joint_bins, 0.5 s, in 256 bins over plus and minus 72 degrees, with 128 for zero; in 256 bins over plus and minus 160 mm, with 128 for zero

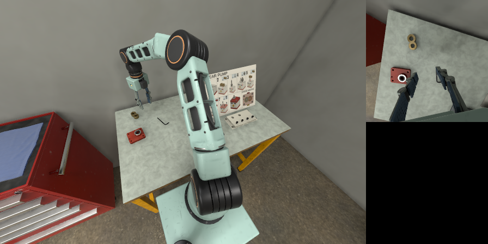R joints 13 48 39 72 -30 71 -5, 620 92 157, -1 0 -100, 52 -85 0, 58. Torso joints 380. Base. Camera -9 104 662, 59 -25 -76, -39 -92 0

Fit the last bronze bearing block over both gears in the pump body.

103 156 119 85 126 137 142 107 128 128 128 128
